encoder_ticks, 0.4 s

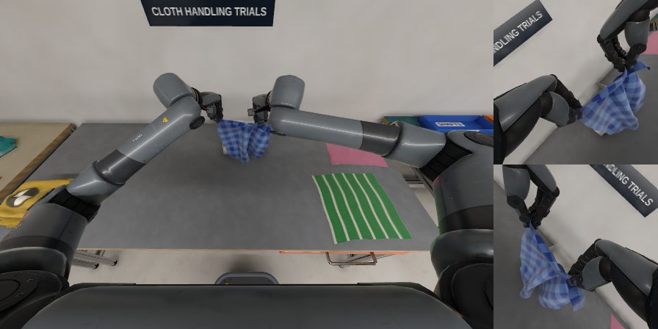R joints 66 55 -67 113 40 -63 65, 631 -45 1079, 17 4 -98, 94 28 17, 0, tips 15 38 124, 24 50 125, 6 51 126, -13 48 121. L joints 39 45 -34 114 38 -69 38, 636 105 1085, 18 -12 -98, -92 33 -21, 0, tips 16 -41 123, 24 -50 125, 6 -46 124, -13 -47 121. Torso joints 714. Base. Head 0 52. Camera 125 0 1462, 62 0 -79, 0 -100 0
2796,2675,1287,3335,2497,1331,2785,0,15,38,124,24,50,125,6,51,126,-13,48,121,2494,2565,1662,3340,2477,1266,2475,0,16,-41,123,24,-50,125,6,-46,124,-13,-47,121,714,0,0,2048,2047,2640

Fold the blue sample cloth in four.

2761,2686,1252,3371,2438,1344,2833,0,22,78,104,22,29,114,6,36,118,-13,48,121,2425,2571,1644,3380,2414,1297,2493,0,22,-76,104,22,-26,113,6,-37,118,-13,-47,121,713,0,0,2048,2048,2640
